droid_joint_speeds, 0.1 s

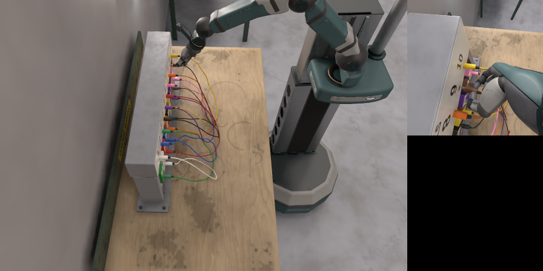R joints 100 40 83 35 115, -34 -674 258, 44 -63 -64, -70 20 -68, 2, tips 17 33 107, 18 56 109, 6 45 63. Torso joints 703. Base. Camera 1010 -610 1340, -54 2 -84, 4 100 0

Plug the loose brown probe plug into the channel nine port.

[0.00, 0.00, 0.00, 0.00, 0.00, 1.00, 0.000, 0.000, 0.000, 0.000, 0.000, 0.000, 0.000, 0.000, 0.000, 0.000, 0.000, 0.000, 0.00]
